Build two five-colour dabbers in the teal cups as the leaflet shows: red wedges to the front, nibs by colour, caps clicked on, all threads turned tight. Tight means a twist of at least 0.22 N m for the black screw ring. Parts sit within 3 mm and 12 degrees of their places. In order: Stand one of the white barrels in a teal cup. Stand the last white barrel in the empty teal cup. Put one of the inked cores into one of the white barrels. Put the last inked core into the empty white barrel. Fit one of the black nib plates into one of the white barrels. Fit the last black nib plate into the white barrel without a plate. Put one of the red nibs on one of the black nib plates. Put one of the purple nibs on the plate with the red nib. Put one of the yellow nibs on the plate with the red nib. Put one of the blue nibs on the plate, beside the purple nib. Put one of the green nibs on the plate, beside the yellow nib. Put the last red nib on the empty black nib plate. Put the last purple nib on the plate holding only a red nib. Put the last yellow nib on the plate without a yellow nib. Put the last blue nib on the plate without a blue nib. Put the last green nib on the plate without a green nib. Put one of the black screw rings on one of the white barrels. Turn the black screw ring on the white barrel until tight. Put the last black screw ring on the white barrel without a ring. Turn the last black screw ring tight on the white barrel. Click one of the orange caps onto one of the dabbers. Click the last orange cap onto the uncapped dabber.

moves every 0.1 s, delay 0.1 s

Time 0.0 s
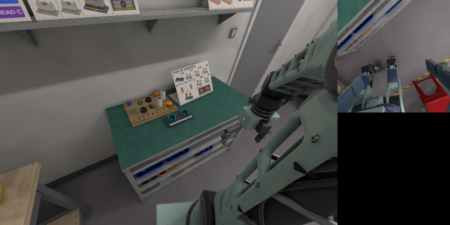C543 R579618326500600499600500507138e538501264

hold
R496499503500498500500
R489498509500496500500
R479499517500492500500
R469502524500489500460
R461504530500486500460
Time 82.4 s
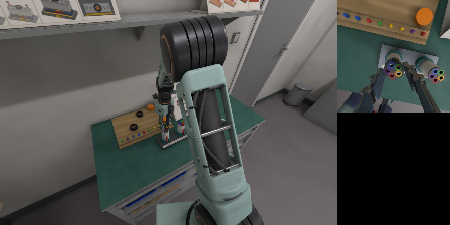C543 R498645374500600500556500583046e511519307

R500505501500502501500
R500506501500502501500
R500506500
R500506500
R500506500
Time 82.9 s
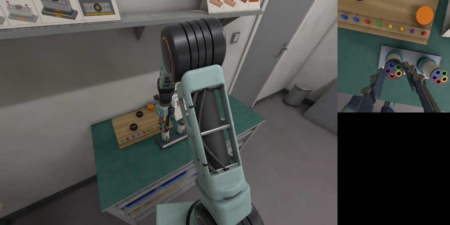C543 R497648374498600500558501581046e511520309

R500506500
R500505500
R500505500
R500505500
R500504500
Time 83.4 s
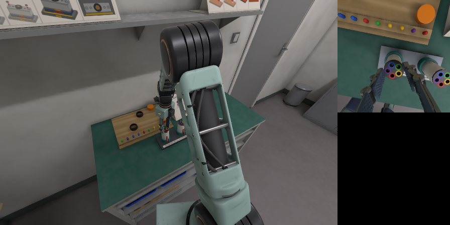C543 R498651374498600500558501581046e511521311

R500502500
hold
hold
R500502500501500500511
hold
R500501500
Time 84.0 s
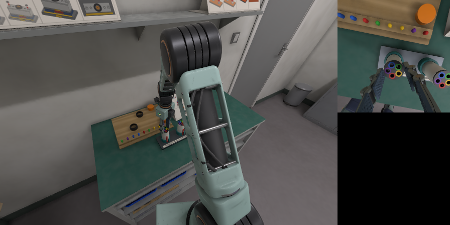C543 R498652374498600501558501581048e511521311

hold
R500497500
R500491500
R497485501500501500500
R491485503500503500500
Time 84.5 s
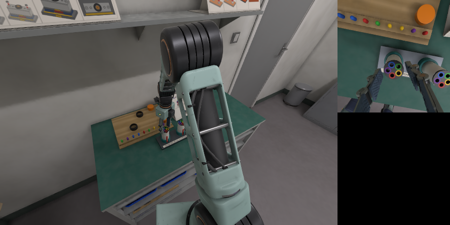C543 R498651374498600501558500581058e511520310

R481491506500506501466
R470499509500511501500e482508502
R460506513501514501500e474514505
R453513515502516502500
R451519515502517502500
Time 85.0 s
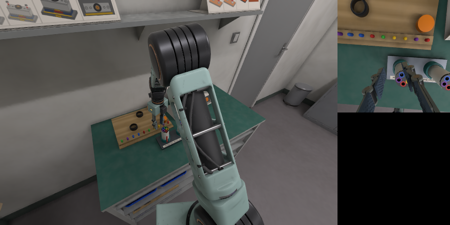C543 R485647378497600502570500572035e504523310

R454523514502516502500
R460525513502514502500
R470524510502511502500
R479523507502508501500
R488519504502504501500
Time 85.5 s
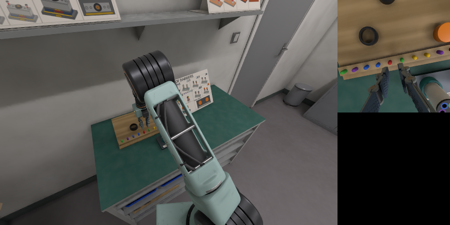C543 R463659385496600506587500550024e490536315

R495514502
hold
R500502500
hold
R500500500500501500500
